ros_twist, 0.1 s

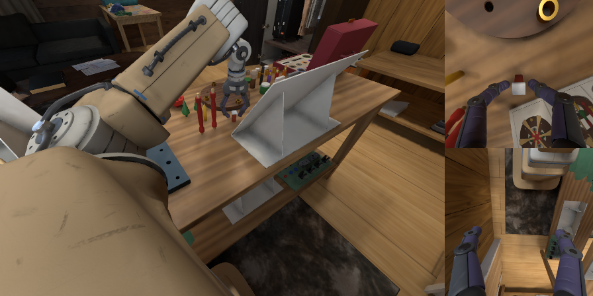R 367 -177 211, 0 0 -100, 0 100 0, 126, tips 0 -74 146, 0 74 147. L 467 530 36, 0 0 -100, 89 -45 0, 32, tips 0 24 146, 0 -24 147. Base. Head 55 45. Camera 87 68 442, 40 58 -71, 82 -57 0

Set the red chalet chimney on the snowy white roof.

right_twist: {linear: {x: 0.000, y: 0.000, z: 0.000}, angular: {x: 0.00, y: 0.00, z: 0.00}}
right_gripper: {position: 0.126}
right_thumb: {thumb_x: 0.000, thumb_y: 0.000, thumb_z: 0.000}
right_index: {index_x: 0.000, index_y: 0.000, index_z: 0.000}
left_twist: {linear: {x: 0.000, y: 0.000, z: 0.000}, angular: {x: 0.00, y: 0.00, z: 0.00}}
left_gripper: {position: 0.019}
left_thumb: {thumb_x: 0.000, thumb_y: -0.122, thumb_z: 0.000}
left_index: {index_x: 0.000, index_y: 0.116, index_z: -0.001}
cmd_vel: {linear: {x: 0.000, y: 0.000}, angular: {z: 0.00}}
head: {pan: 0.00, tilt: 0.00}
